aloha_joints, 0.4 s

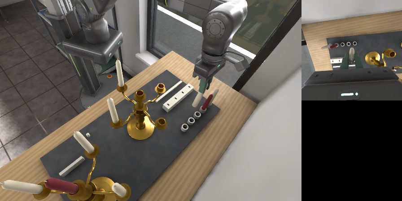R joints 22 60 27 -1 84 5, 728 -337 314, 14 -7 -99, -45 -89 0, 16. Torso joints 468. Camera 649 -738 742, -16 54 -83, 94 33 4
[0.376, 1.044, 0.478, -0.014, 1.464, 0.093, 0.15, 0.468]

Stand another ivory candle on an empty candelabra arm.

[0.502, 1.030, 0.378, 0.004, 1.594, -0.035, 0.00, 0.468]
